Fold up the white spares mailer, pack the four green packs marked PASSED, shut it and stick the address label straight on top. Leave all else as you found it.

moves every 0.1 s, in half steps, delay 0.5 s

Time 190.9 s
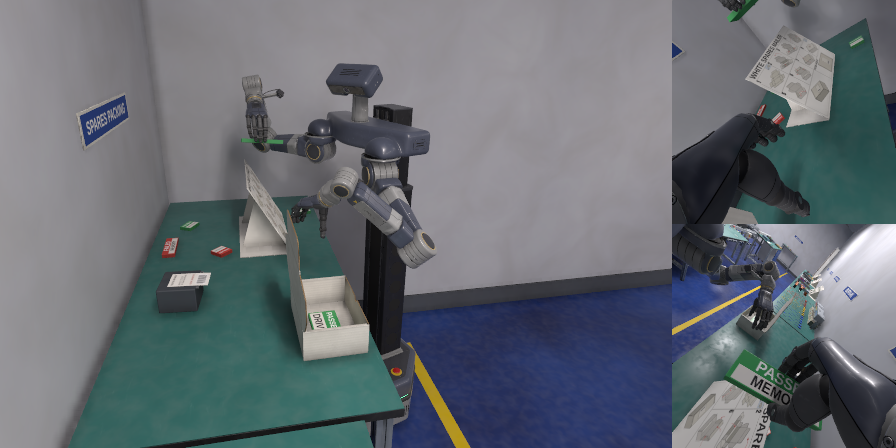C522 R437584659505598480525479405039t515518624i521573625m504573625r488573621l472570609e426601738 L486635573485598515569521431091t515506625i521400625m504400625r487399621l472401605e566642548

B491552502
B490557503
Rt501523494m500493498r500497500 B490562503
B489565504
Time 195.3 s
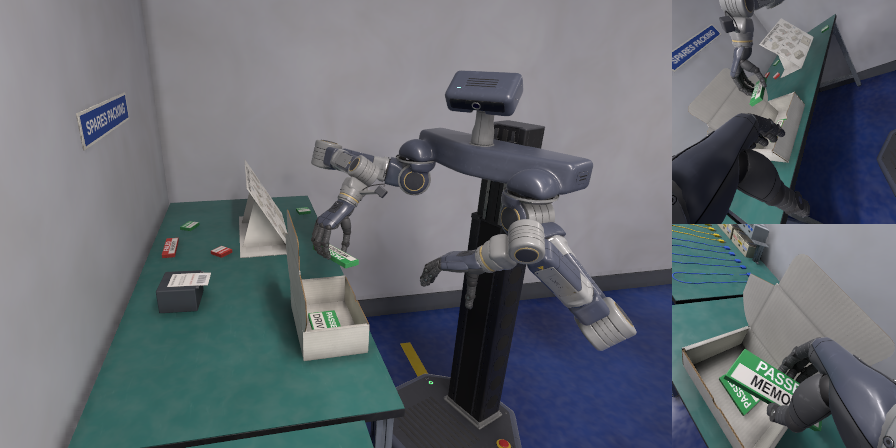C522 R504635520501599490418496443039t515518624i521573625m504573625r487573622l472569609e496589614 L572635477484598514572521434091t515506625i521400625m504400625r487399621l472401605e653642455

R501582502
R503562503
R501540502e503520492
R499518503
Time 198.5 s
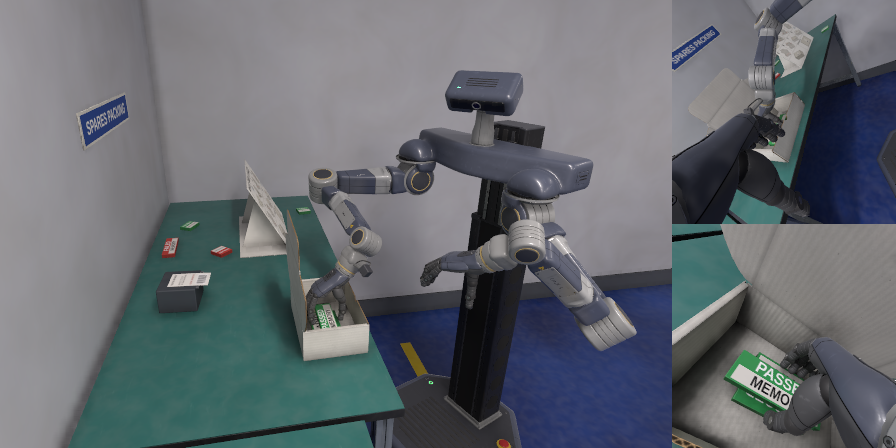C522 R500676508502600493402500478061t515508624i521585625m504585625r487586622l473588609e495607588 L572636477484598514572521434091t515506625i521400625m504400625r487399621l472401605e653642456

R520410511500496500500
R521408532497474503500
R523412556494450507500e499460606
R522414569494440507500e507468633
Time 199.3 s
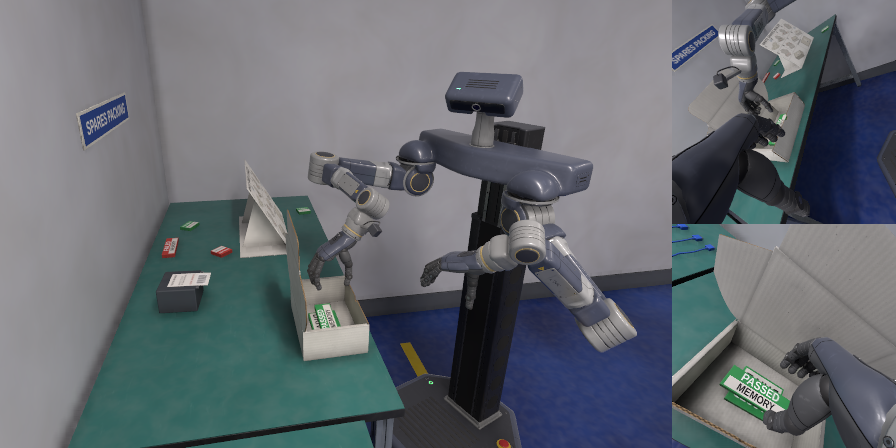C522 R504650510502600493403500474061t515508624i521585625m504585625r487586622l473588609e495592594 L572636476484598514572521434091t515506625i521400625m504400625r487399621l472401605e653643455

R521412567494436505500e537544582
R521412567494436505500e526548554 Le497500499
R521410567494438505500
R521412565494438505500
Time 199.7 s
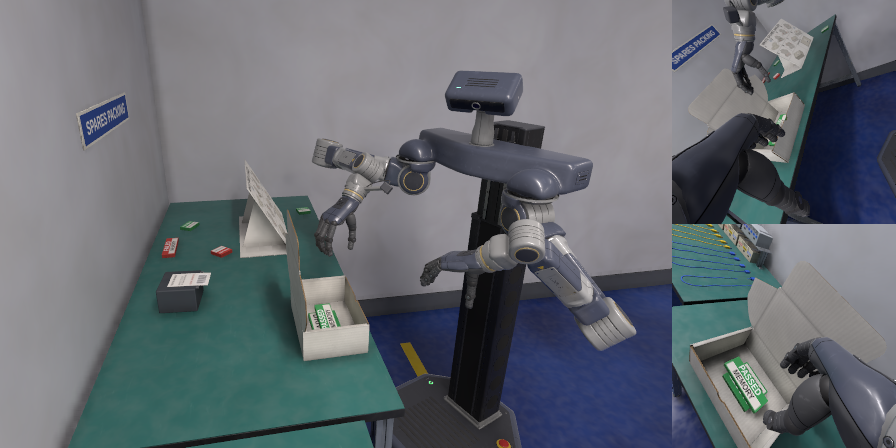C522 R509629526500599488428492431061t515508624i521585625m504585625r487586622l473588609e499589623 L572635477484598514572521434091t515506625i521400625m504400625r487399621l472401605e653642456

R521412565494436505500
R521412565495436504500
R522418563495442504500e486484478 Le500502500
R514448540496464502500
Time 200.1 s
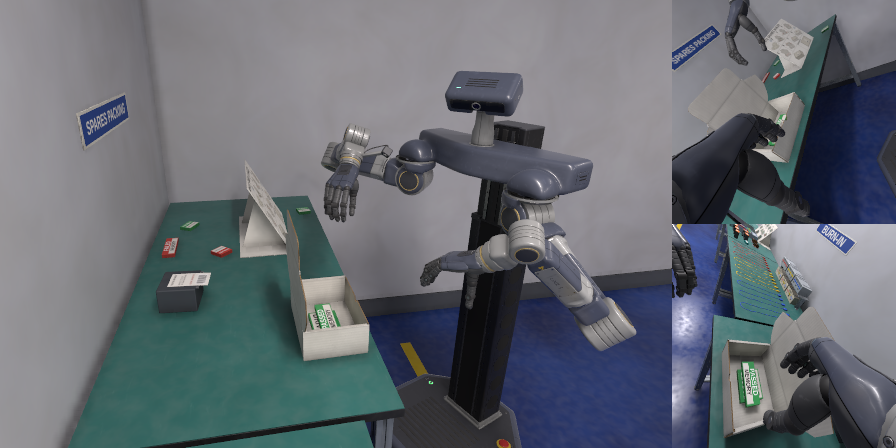C522 R513609540501599484468485407061t515508624i521585625m504585625r487586622l473588609e506598641 L572635477484598514572521434091t515506625i521400625m504400625r487399621l472401605e653642455

R504480514500486500500
R501498502
hold
hold
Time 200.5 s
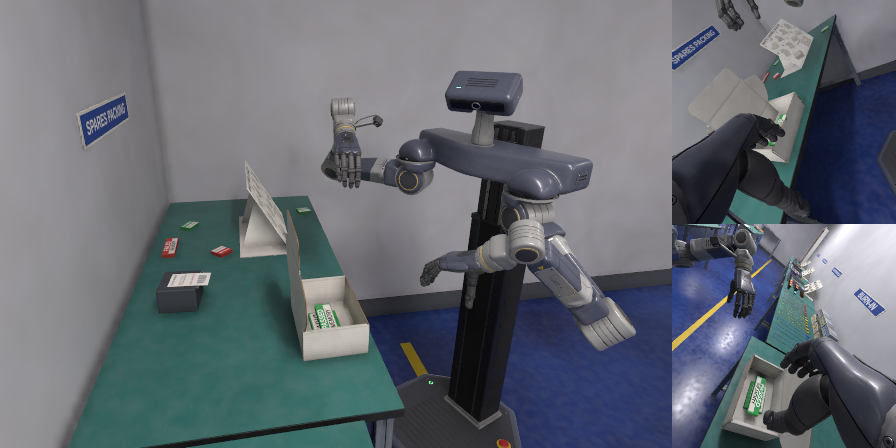C522 R518590554504598480514480403061t515508624i521585625m504585625r487586622l473588609e505602640 L572635477484598514572521434091t515506625i521400625m504400625r487399621l472401605e653643456

B500496501
B499490503
B498483504
B498476506
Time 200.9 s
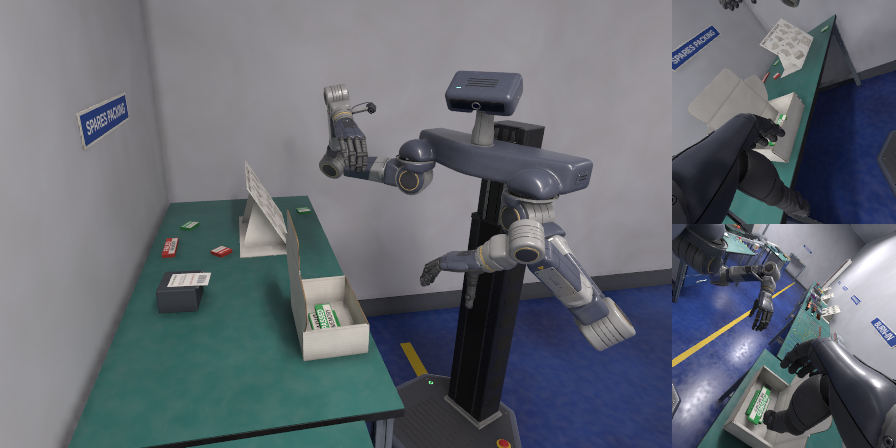C522 R520584559506598480531479407061t515508624i521585625m504585625r487586622l473588609e504600639 L572635477484598514572521434091t515506625i521400625m504400625r487399621l472401605e653643456

B497469507
B497463509
B496457510
B496451512
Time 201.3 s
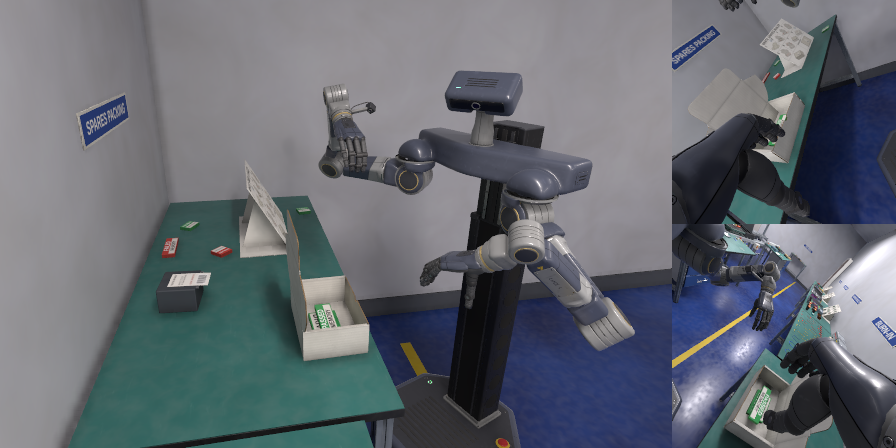C522 R519584560506598481531480407061t515508624i521585625m504585625r487586622l473588609e503600640 L572636478484598514573521435091t515506625i521400625m504400625r487399621l472401605e652643457

B496446513
B495442514
B495438515
B495435516
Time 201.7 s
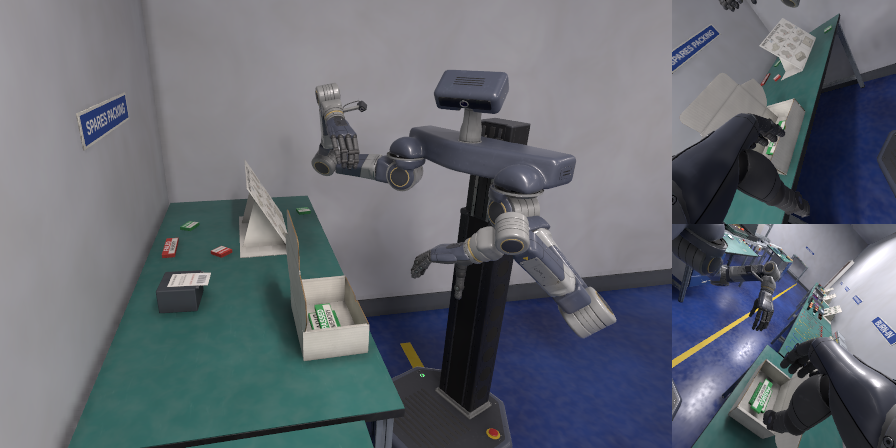C522 R513584570507598480533479408061t515508624i521585625m504585625r487586622l473588609e495600649 L568636489484598514574521436091t515506625i521400625m504400625r487399621l472401605e649643470

B495432517
B494430517
B494429517
B494429517
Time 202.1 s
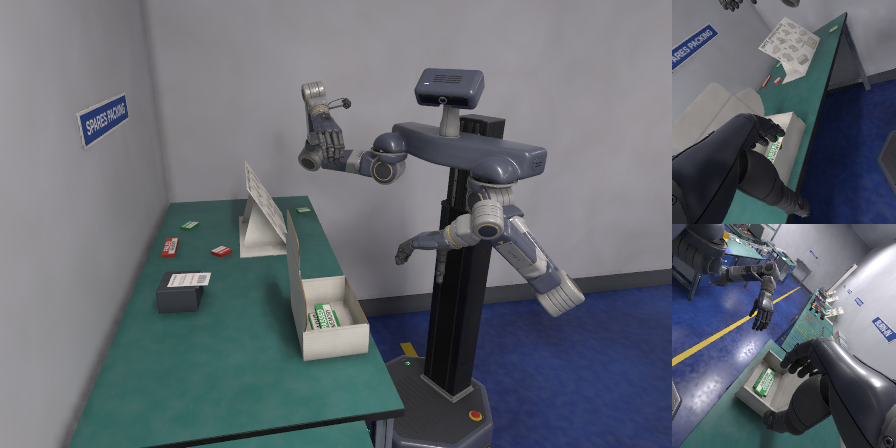C522 R502584586507598481536479409061t515508624i521585625m504585625r487586622l473588609e481600665 L560636507483598513577521439091t515506625i521400625m504400625r487399621l472401605e641643492

B495429517
B495430517
B495432517
B494434516
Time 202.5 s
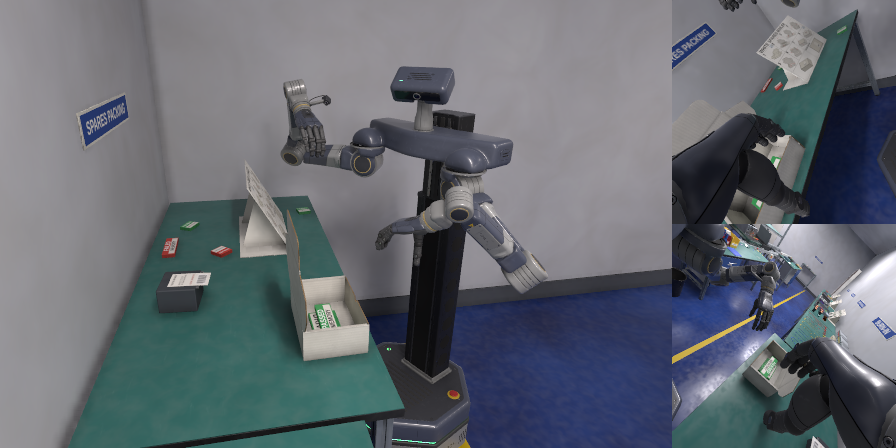C522 R486584607508598481541479411061t515508624i521585625m504585625r487586622l473588609e462600684 L548636531483598512580521443091t515506625i521400625m504400625r487399621l472401605e631643519

B495437515
B495441515
B495445514
B496450512
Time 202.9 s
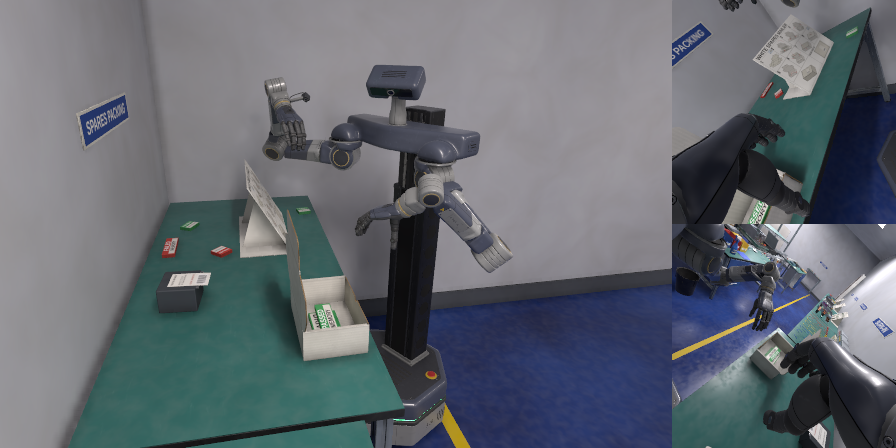C522 R469584627509598481545479413061t515508624i521585625m504585625r487586622l473588609e441600703 L535635555482598511582521447091t515506625i521400625m504400625r487399621l472401605e618643547

B497456511
R504498498 B497462509
R505498498500500500500 B497467508
B497474506
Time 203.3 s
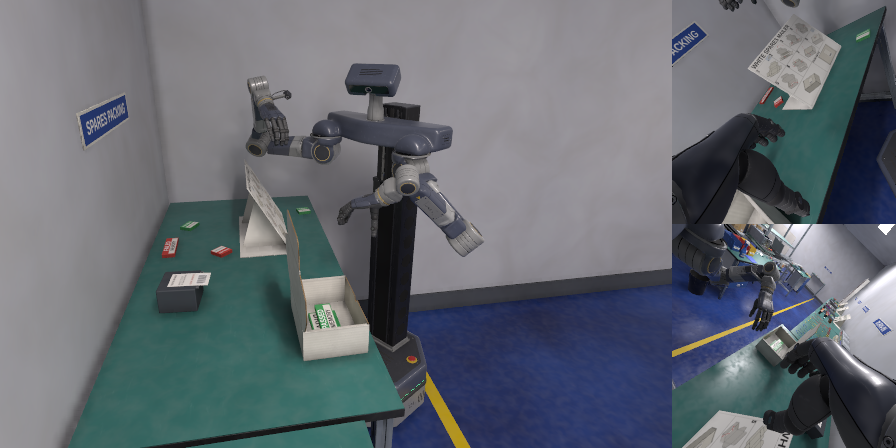C522 R455584643510598482549479415061t515508624i521585625m504585625r487586622l473588609e421600719 L524635574482598510585521451091t515506625i521400625m504400625r487399621l472401605e606643572

B498481505
B499488503
hold
hold
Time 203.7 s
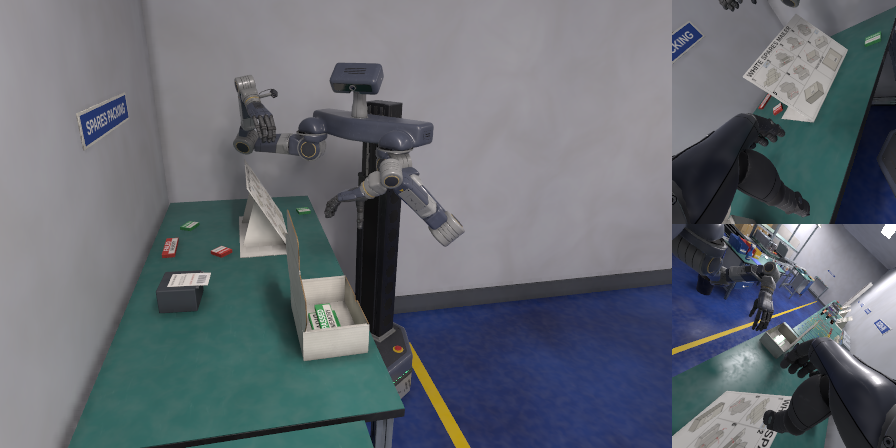C522 R440584657511598482552479417061t515508624i521585625m504585625r487586622l473588609e406600730 L512635590482598509587521454091t515506625i521400625m504400625r487399621l472401605e596643589

hold
hold
hold
hold
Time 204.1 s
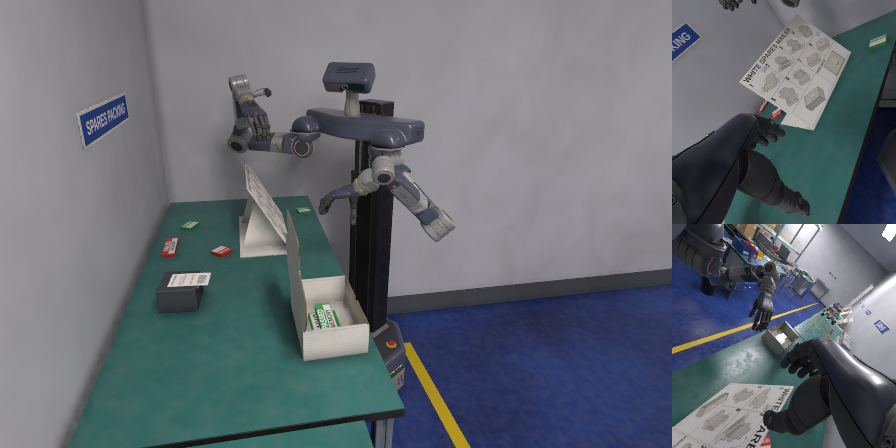C522 R435584663512598482553479418061t515508624i521585625m504585625r487586622l473588609e400600735 L508635597481598509587521456091t515506625i521400625m504400625r487399621l472401605e591643597

hold
hold
R462534513502512499500t500497500i500503500m500503500r501503500l500503499
R421568525506522499500t500489500i500512500m500512500r501511500l500509497
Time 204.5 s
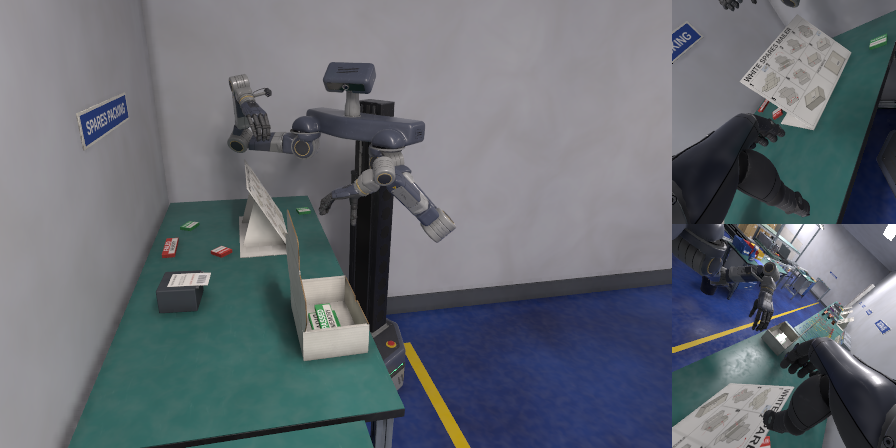C522 R436584662511598482554479418061t515508624i521585625m504585625r487586622l473588609e400600735 L508636596481598509587521456091t515506625i521400625m504400625r487399621l472401605e591643597

R407580531508526499500t500485500i500515500m500515500r500514500l500512496e522566549
R406580529508526499500r500512500l499509496e530546561
R409580528507526501500e534536561
R409578528507528501500e531538545
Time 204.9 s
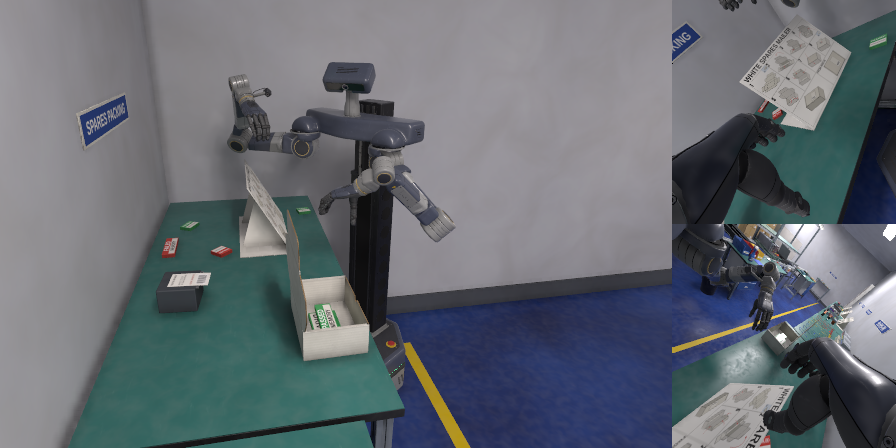C522 R435584662511598482553479418061t515508624i521585625m504585625r487586622l473588609e400600735 L508635597481598509587521456091t515506625i521400625m504400625r487399621l472401605e591643597

R409578528507528501500e527538532
R409578526506526499500e523536522
R407578527506526499500e520532515
R407578527509528500500e516528510
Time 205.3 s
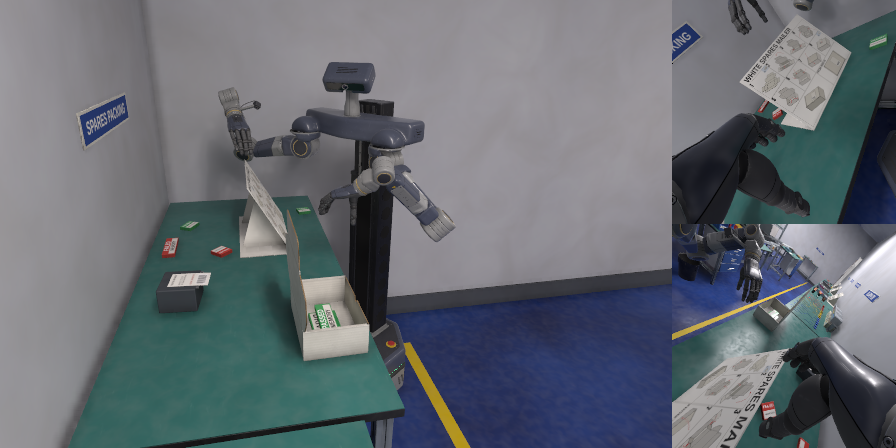C522 R416600668510598486537483409089t515495624i521599625m504599625r487599622l473598606e404613746 L508635597481598509587521456091t515506625i521400625m504400625r487399621l472401605e591643597

R409578526509528500500e511522504
R409578528507526501500e509520500
R409578528507526501500e505518496
R407578527507528501500e500522485
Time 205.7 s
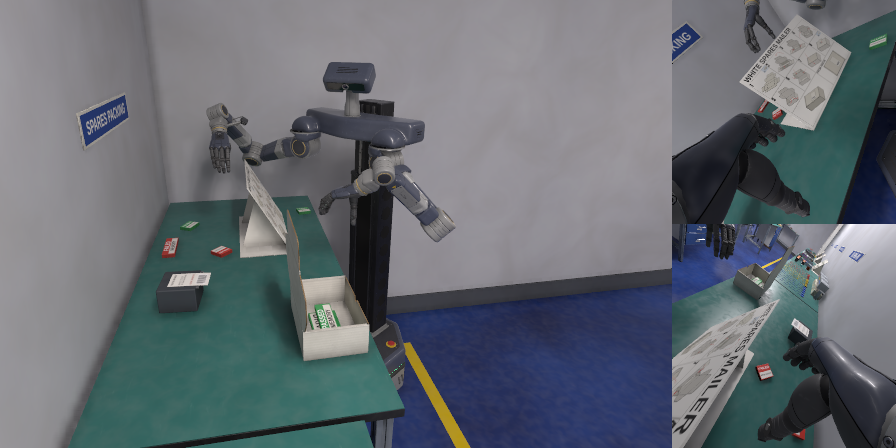C522 R396618673508599489518488402092t515493624i521600625m504600625r488601622l472597606e411622754 L508635597481598509587521456091t515506625i521400625m504400625r487399621l472401605e591643597

R406578525507528501500
R414572523507524501500
R449542514504514500500
R484510503501506502500
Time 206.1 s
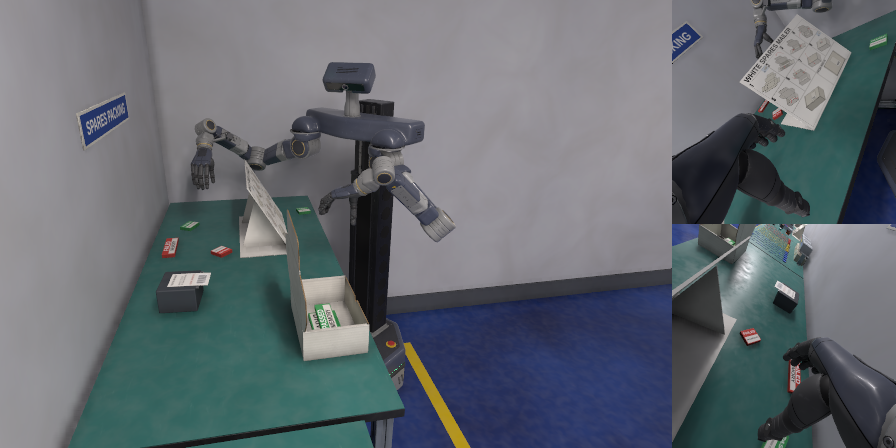C522 R375636679507600494497494400092t515493624i521600625m504600625r488601622l472597606e414627755 L508635597481598509587521456091t515506625i521400625m504400625r487399621l472401605e591643597

hold
hold
hold
hold
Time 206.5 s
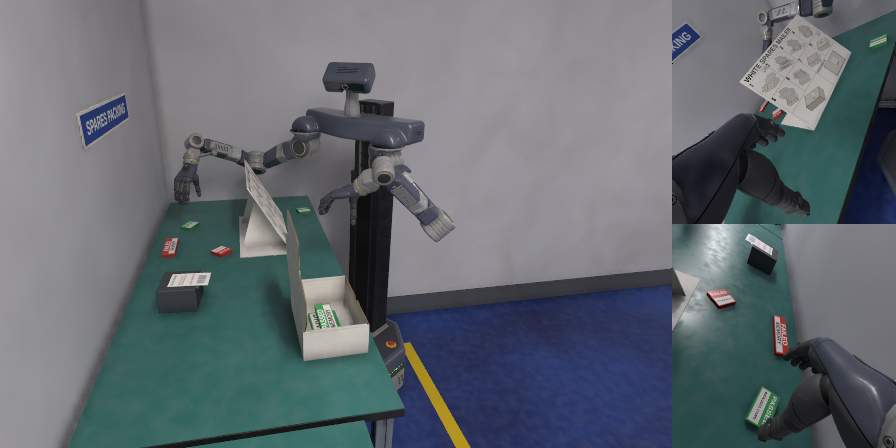C522 R355653685508600498478500403092t515493624i521600625m504600625r488601622l472597606e413631752 L508635597481598509587521456091t515506625i521400625m504400625r487399621l472401605e591643597

R502498499
R504498498
hold
hold
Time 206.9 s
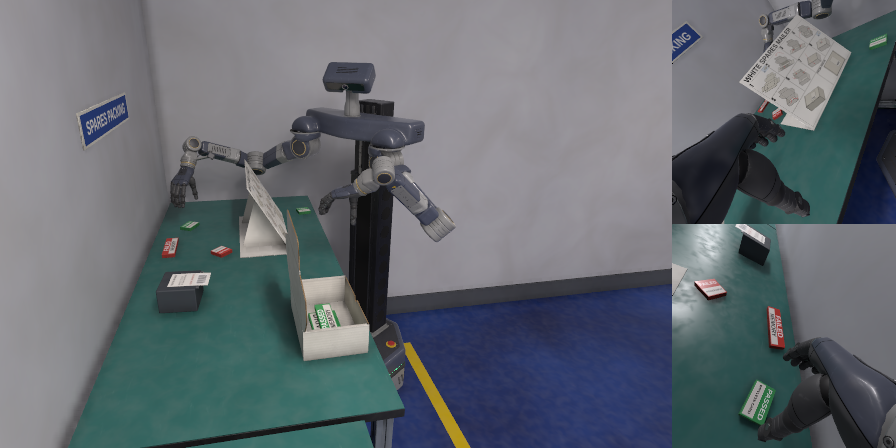C522 R352655686507600498475500403092t515493624i521600625m504600625r488601622l472597606e413631751 L508635597481598509587521456091t515506625i521400625m504400625r487399621l472401605e591643597

hold
R500542500
R500586500
R501598502e521544493
R499586503e517532494
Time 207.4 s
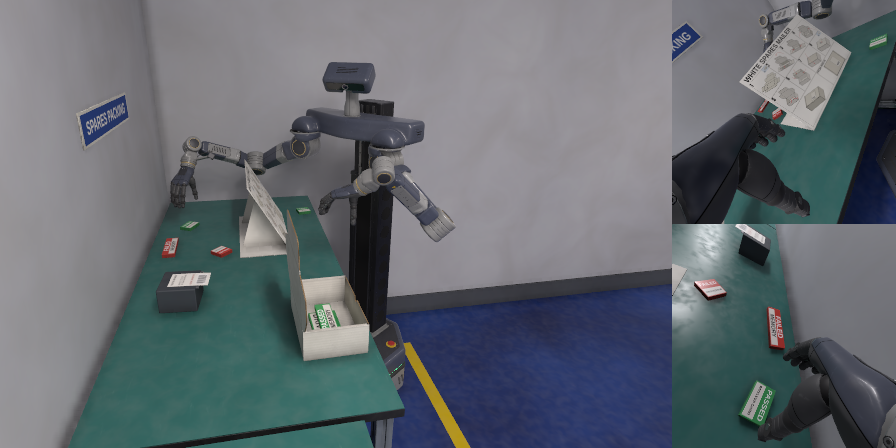C522 R352655685507600498475500403092t515493624i521600625m504600625r488601622l472597606e413631751 L508635597481598509587521456091t515506625i521400625m504400625r487399621l472401605e591643597

R501568502e513526494
R503550501
R503526501
hold
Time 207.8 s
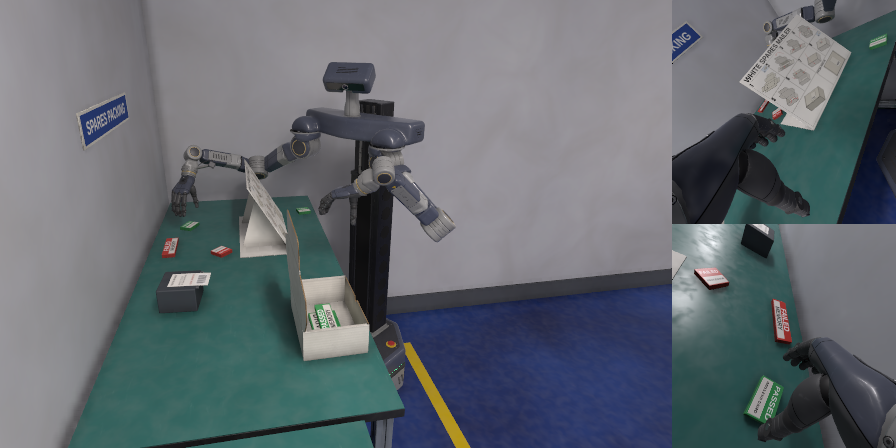C522 R352667685507600498475500403092t515493624i521600625m504600625r488601622l472597606e415636750 L508635597481598509587521456091t515506625i521400625m504400625r487399621l472401605e591643597

hold
hold
Rt500505500i500495500m500495500r500496500l500495502
hold
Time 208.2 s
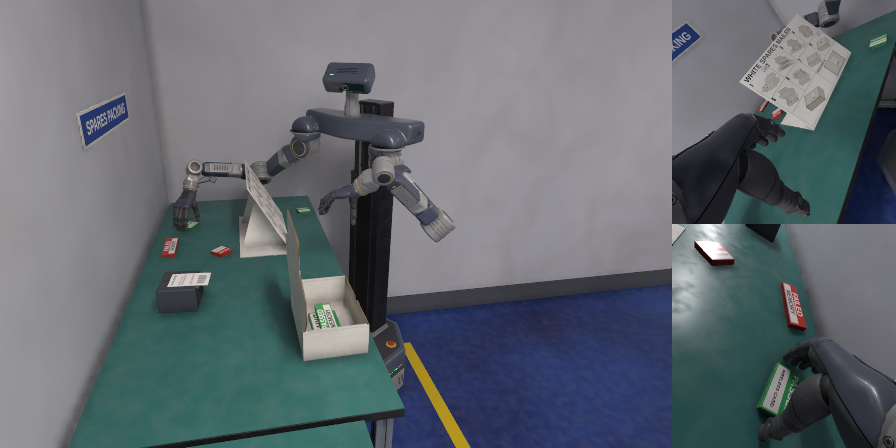C522 R352681685507600498475500403092t515493624i521600625m504600625r488601622l472597606e418642749 L508635597481598509587521456091t515506625i521400625m504400625r487399621l472401605e591643597

Rt500505500i500495500m500495500l500495502
Rt500505500i500495500m500495500r500496500l500494501
Rt500505500i500495500m500495500l500496500
Rt500505500i500495500m500495500r500496500l499498500
Rt500505500i500495500m500495500r500496500l499502499
Rt500505500i500495500m500495500l499503498
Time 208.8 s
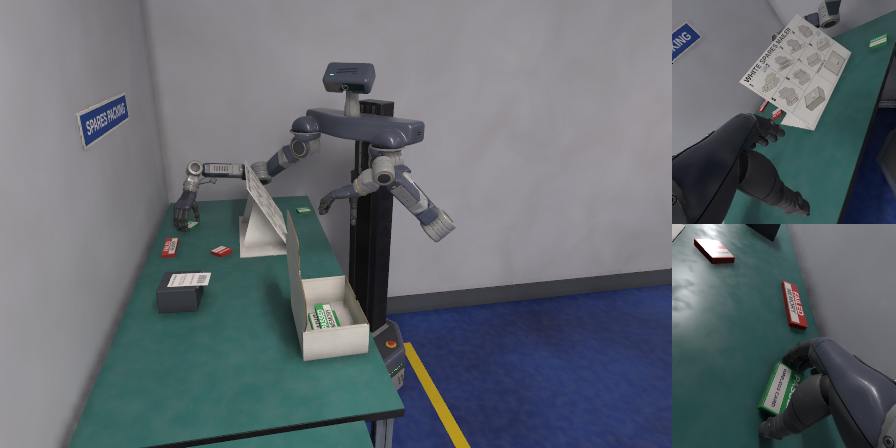C522 R352681685507600498475500403084t515497625i521596625m504597625r488598622l473591608e418643749 L508635597481598509587521456091t515506625i521400625m504400625r487399621l472401605e591643597

Rt500505500i500495500m500495500r500496500l499503498
Rt499500500i501500500m500499500r500496500l499508498
Rt500509500i500496500m500498500r500492500
Rt500518499i500492500m500496499l499506498
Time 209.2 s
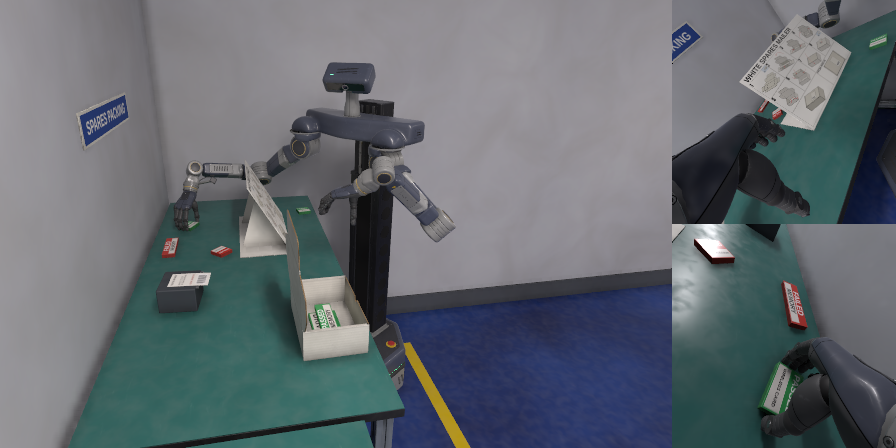C522 R352681685507600498475500403073t515503624i521590625m504591625r488594622l474583611e418643749 L508635597481598509587521456091t515506625i521400625m504400625r487399621l472401605e591643597

Rt501526498i499488500m500494499
Rt501524498r500498499
R503486501t501525497i500486499m500492499l500498501
R503464501r500497500
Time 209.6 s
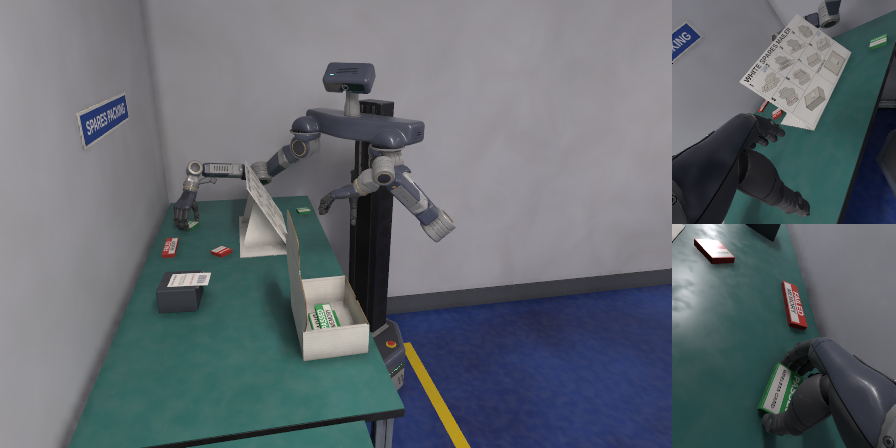C522 R352681685507600498475500403068t515504624i521587625m504587625r488589622l473586610e418643749 L508635597481598509587521456091t515506625i521400625m504400625r487399621l472401605e591643597

R500434500r500496500
R500408500l500501500
R503394501e473448508
R503388501e473440508
